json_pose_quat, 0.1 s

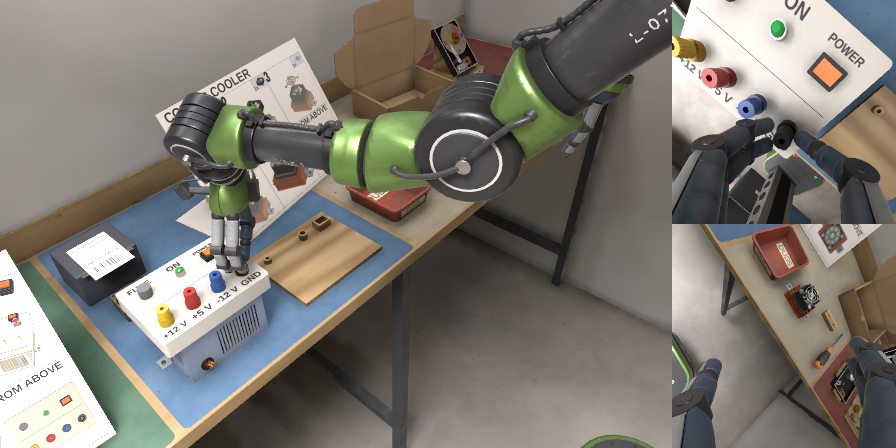R 491 -79 217, 57 14 -81, 80 -30 51, 126, tips 0 -75 146, 12 74 147, -12 74 147. L 588 528 143, -17 16 -97, 67 -70 -23, 20, tips 0 19 145, 12 -18 147, -12 -18 146. Base. Camera -30 727 703, 66 -41 -63, -57 -82 -7
{"right": {"position": [0.491, -0.079, 0.217], "rotation": [0.122, 0.755, 0.579, 0.284], "gripper": 0.126, "thumb": [0.000, -0.075, 0.146], "index": [0.012, 0.074, 0.147], "middle": [-0.012, 0.074, 0.147]}, "left": {"position": [0.588, 0.528, 0.143], "rotation": [0.108, -0.921, -0.370, 0.047], "gripper": 0.020, "thumb": [0.000, 0.019, 0.145], "index": [0.012, -0.018, 0.147], "middle": [-0.012, -0.018, 0.146]}, "base": [0.000, 0.000, 0.000]}

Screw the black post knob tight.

{"left": {"position": [0.589, 0.529, 0.144], "rotation": [0.088, -0.753, -0.647, 0.075], "gripper": 0.021, "thumb": [0.000, 0.020, 0.145], "index": [0.012, -0.018, 0.146]}}
